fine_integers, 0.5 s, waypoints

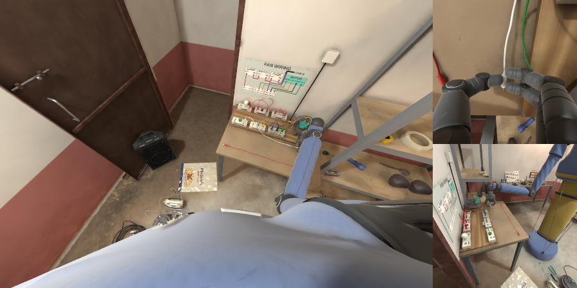R 622 -665 810, -4 -6 -100, 88 -47 -1, 3, tips 0 -15 159, 15 10 161, -15 12 161. Base. Camera 124 -13 1734, 53 -4 -84, -8 -100 0
62232,-66469,80978,26639,16006,-1013,310,0,-1452,15919,1517,1000,16060,-1517,1215,16089,0,0,0

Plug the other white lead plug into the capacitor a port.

63686,-63316,86068,26955,13291,274,0,0,-635,15451,1517,368,15706,-1517,438,15732,2,5,1
